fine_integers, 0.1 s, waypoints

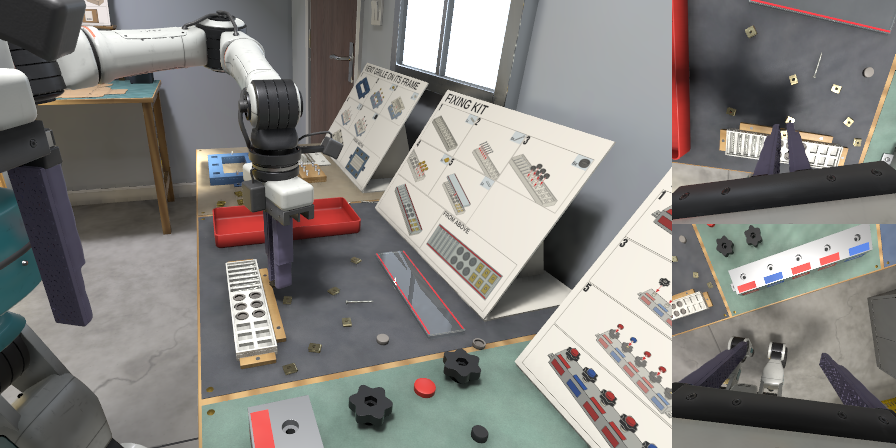R 342 -150 213, 0 0 -100, 0 -100 0, 128. L 400 245 43, 0 0 -100, 68 -73 0, 11. Base. Camera 567 -304 412, -13 89 -44, 99 16 3
34153,-14974,21310,-31393,7,-2,12800,39984,24493,4260,-29233,-11477,-58,1149,0,0,0

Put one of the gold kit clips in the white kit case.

34158,-14875,21343,-31393,-2,-11,12800,39455,16982,4558,-30256,-8570,-18,740,-49,-6,4
